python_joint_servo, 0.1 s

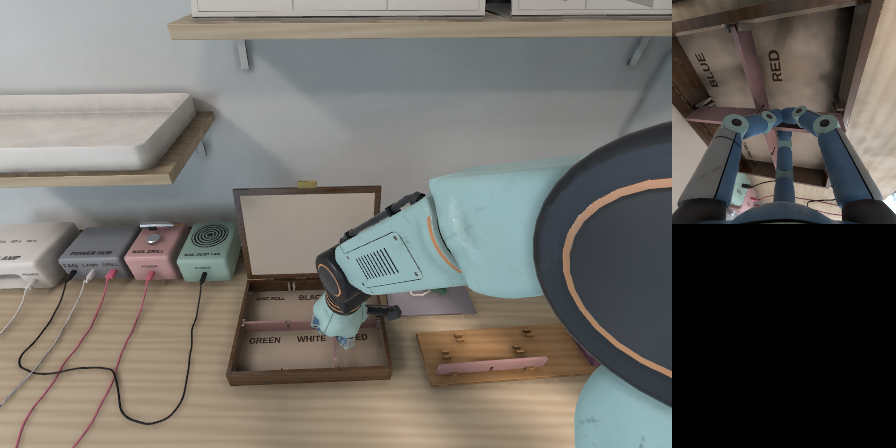R joints -20 11 119 -12 27 -109, 419 149 839, 22 5 -97, -73 67 -13, 1, tips 0 -8 145, 6 0 145, -8 6 147. Torso joints 146. Base. Head -8 40. Camera 68 198 1407, 76 -11 -64, -14 -99 0
arm.servo_j([-0.351, 0.191, 2.072, -0.215, 0.471, -1.894])
arm.gripper.move(0.001)
arm.move_thumb(0.000, -0.008, 0.145)
arm.move_index(0.006, 0.000, 0.145)
arm.move_middle(-0.008, 0.006, 0.147)
torso.move(0.146)
base.move(0.000, 0.000, 0.000)
head.move(-0.138, 0.689)

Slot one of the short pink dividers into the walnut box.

arm.servo_j([-0.343, 0.189, 2.080, -0.210, 0.460, -1.914])
arm.gripper.move(0.012)
arm.move_thumb(0.000, 0.007, 0.136)
arm.move_index(-0.015, -0.009, 0.129)
arm.move_middle(0.015, -0.009, 0.129)
head.move(-0.138, 0.687)
